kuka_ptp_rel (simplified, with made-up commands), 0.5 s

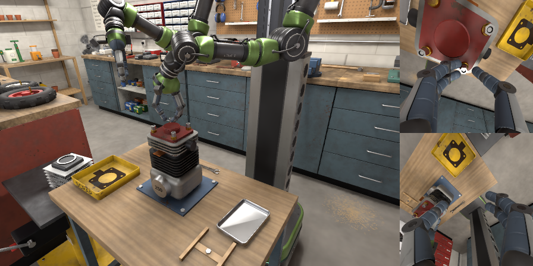R joints 22 15 107 41 -106 121, 535 -335 384, 0 0 -100, -59 -81 0, 70, tips 0 -45 145, 12 43 147, -12 43 146. L joints -36 19 79 23 -65 142, 513 -141 257, 0 0 -100, 34 -94 0, 19, tips 0 19 145, 12 -17 147, -12 -18 147. Torso joints 830. Base. Camera 1027 395 549, -70 -56 -44, -61 79 -4

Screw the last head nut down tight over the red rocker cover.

R: PTP_REL {A1 -0.03, A2 0.04, A3 -0.09, A4 -0.03, A5 0.04, A6 -0.01}
R: GRIP(70.4)
L: PTP_REL {A1 -2.05, A2 -1.17, A3 1.59, A4 -13.26, A5 4.68, A6 22.06}
L: GRIP(2.6)
L: SET_thumb({thumb_x 0.0, thumb_y -7.8, thumb_z 0.0})
L: SET_index({index_x 0.0, index_y 7.5, index_z 0.1})
L: SET_middle({middle_x 0.0, middle_y 2.0, middle_z 0.3})
